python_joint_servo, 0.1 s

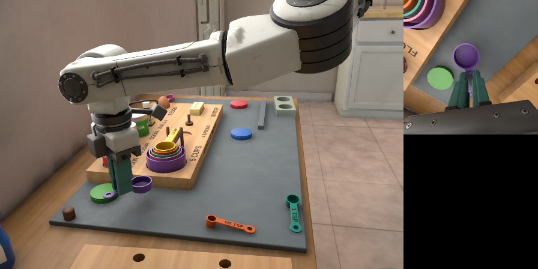R joints -73 64 92 72 -66 -80 -52, 785 270 70, 0 0 -100, -78 63 0, 12. Torso joints 526. Base. Camera 502 810 436, 20 -89 -41, -98 -20 -4
arm.servo_j([-1.274, 1.120, 1.609, 1.255, -1.148, -1.399, -0.914])
arm.gripper.move(0.012)
torso.move(0.526)
base.move(0.000, 0.000, 0.000)

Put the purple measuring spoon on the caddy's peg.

arm.servo_j([-1.281, 1.149, 1.619, 1.361, -1.164, -1.438, -0.831])
arm.gripper.move(0.009)
